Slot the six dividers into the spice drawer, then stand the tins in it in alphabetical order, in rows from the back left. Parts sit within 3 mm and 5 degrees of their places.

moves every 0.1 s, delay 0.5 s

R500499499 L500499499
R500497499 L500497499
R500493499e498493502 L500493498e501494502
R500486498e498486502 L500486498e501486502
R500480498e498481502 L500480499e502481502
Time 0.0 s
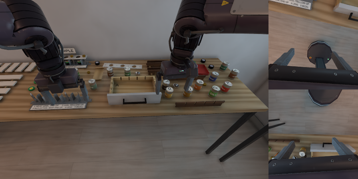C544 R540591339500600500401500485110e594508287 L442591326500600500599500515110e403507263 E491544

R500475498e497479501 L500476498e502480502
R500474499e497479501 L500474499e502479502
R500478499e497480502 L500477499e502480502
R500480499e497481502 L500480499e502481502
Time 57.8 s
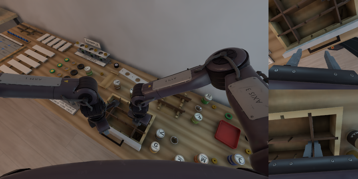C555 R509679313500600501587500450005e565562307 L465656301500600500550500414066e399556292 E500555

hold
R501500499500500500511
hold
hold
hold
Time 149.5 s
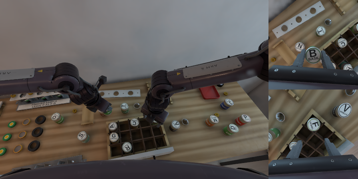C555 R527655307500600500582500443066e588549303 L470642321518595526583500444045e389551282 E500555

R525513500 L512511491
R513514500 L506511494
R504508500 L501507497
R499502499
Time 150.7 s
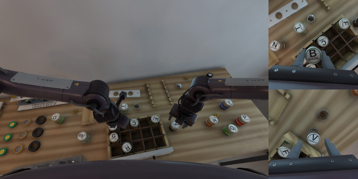C555 R558663308500600500582500443066e614552284 L488650308518595525583500444045e406558297 E500555

R500507498 L500507500
R500514497 L501517501e505507501
R500516498e497513502 L501530501e505513501
R499515499e499516500 L500538499e505519499
R499512499 L499535498
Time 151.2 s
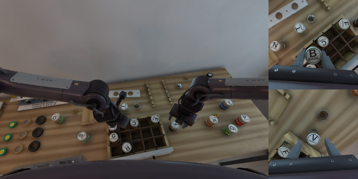C555 R558663308500600500582500443066e614551284 L488650308518595525583500444045e405558297 E500555

R499508499 L498526498
R500505499 L499516499
R500502498 L499508499
L500503499
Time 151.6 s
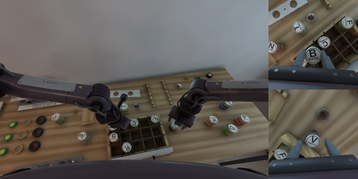C555 R558668308500600500582500443066e613555284 L488658309518595525583500444045e407562297 E500555

R499500499
hold
R499499499500500500470 L500500499500500500510
R500499499
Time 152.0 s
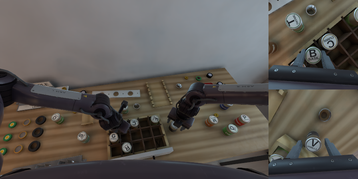C555 R558673308500600500582500443066e613558284 L488670309518595525583500444045e408568296 E500555

hold
hold
hold
hold
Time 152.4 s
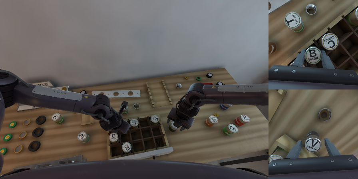C555 R558673308500600500582500443066e613558285 L488671309518595526583500444045e408569296 E500555

hold
hold
L499499499
hold
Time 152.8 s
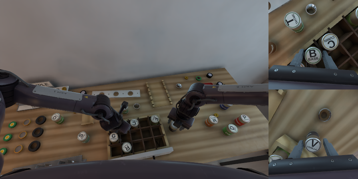C555 R558673308500600499582500443051e613558284 L488671309518595526583500444055e408569296 E500555

R499499499501500500490
hold
hold
hold
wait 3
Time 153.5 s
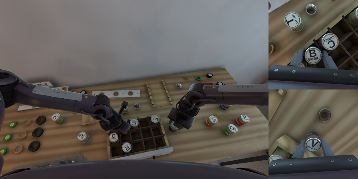C555 R558673308500600500582500443044e613558284 L488671309518595526583500444055e408569296 E500555

hold
R499499499
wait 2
R499489499 L499492499
R499476499 L499484499
R500464499 L500476500e499486503
R499457498 L500473503499500501511
R498453497 L499476515495501503500
R494455494 L498484525492501505500
R483467485 L497491532491500506500
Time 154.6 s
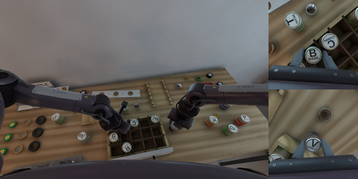C555 R558671308500600500582500443044e613558284 L488670309518595526583500444055e408568296 E500555

R472480474e486490516 L497497533491499507500
R466491469 L497500531491500507500
R465499468 L497503528492500506500
R469506471 L498507523493500504500e525498509
